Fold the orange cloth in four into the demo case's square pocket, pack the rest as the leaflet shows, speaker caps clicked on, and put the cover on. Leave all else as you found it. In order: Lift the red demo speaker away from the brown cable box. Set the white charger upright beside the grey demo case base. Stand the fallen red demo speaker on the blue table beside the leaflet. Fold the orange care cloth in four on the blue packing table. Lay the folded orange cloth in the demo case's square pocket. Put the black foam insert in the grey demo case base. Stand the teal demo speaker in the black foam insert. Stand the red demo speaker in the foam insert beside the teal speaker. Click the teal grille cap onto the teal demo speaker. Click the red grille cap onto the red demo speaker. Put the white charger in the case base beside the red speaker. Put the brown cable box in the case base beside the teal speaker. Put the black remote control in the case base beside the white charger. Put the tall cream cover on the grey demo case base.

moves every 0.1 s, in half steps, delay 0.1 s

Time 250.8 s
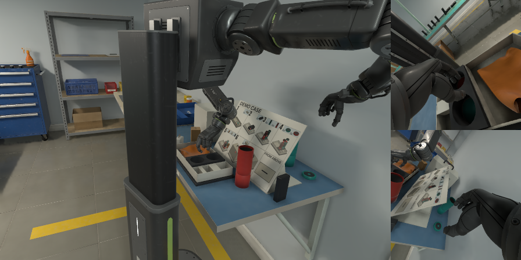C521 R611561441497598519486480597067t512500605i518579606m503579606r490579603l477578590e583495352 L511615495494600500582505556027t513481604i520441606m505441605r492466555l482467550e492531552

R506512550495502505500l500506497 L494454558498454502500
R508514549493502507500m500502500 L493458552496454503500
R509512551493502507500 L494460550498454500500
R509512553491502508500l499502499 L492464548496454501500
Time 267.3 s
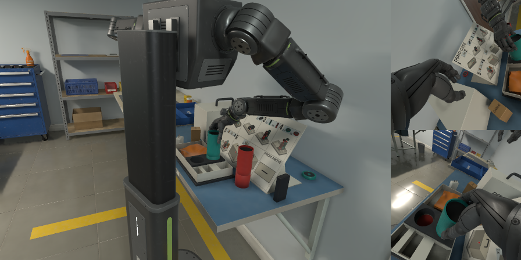C521 R521602490470594487460500592072t513497605i517581605m503581606r489581602l477579590e592543419 L503561563519598494406520528027t513481604i520441606m505441605r492466555l482467550e411496546

R499450496
R499440496
R499448496
R500466498
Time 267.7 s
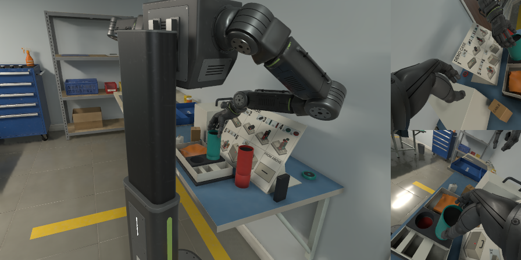C521 R521594489470594487460500592072t513497605i517581606m503581606r489581602l477579590e593541418 L503561563519598494406520528027t513481604i520441606m505441605r492466555l482467550e411496546

hold
hold
hold
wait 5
R513480480501492496500t500495500i500505500m500505500r500506500l499506497
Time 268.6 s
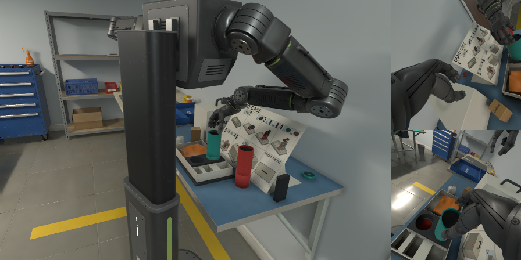C521 R521591490470594487460500592072t513497605i517581606m503581606r489581602l477579590e594540419 L503561563519598494406520528027t513481604i520441606m505441605r492466555l482467550e411496546

R528458461503484493500t500494499i500506499m500507499r500507500
R542442448504474489500l499506497
R551444443506468485500m500502500
R559454441507464483500l500504498
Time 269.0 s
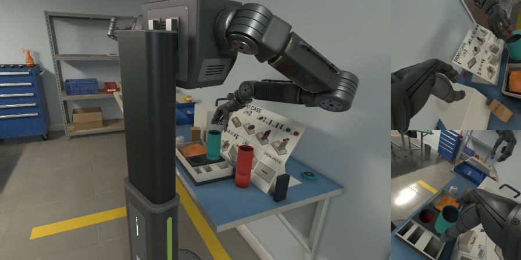C521 R527585484475596486451500587081t513492604i517584606m503588605r489588602l477583588e598534416 L503561563519598494406520528027t513481604i520441606m505441605r492466555l482467550e411496546

R567468438509462482500
R575488430511462482500
R578508420513464484500e511442409
R570536413517468483500e497460401
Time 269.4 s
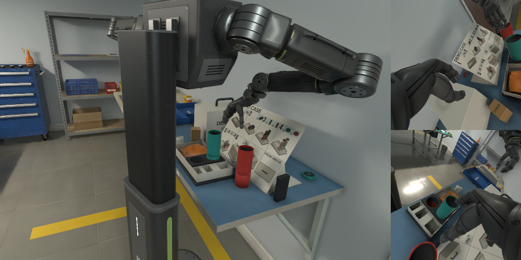C521 R539580474489599489434501575081t513491604i517584606m503587605r489588602l477587586e604522406 L503561563519598494406520528027t513481604i520441606m505441605r492466555l482467550e411496546

R556554413518472485500e488476405
R534562427516478487500e484494428
R517558446512484490500
R505540469507490493500
